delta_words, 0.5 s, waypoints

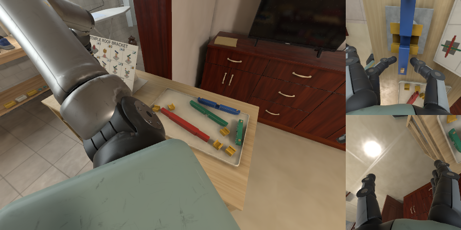R 494 306 135, 0 100 0, -42 0 91, 126, tips 0 -75 145, 23 74 147, 0 74 147, -23 74 147. L -404 440 614, -7 100 -5, 47 8 88, 30, tips 0 25 145, 23 -98 133, 0 -23 146, -23 -99 132. Base. Head 65 48. Camera 600, 0 75 67, 100 0 0

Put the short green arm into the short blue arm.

R right 0 tipaway 0 L right 7 up 41 near 2 ccw 1 open 3t500501500i500496496m500500500r500497497 B500500500
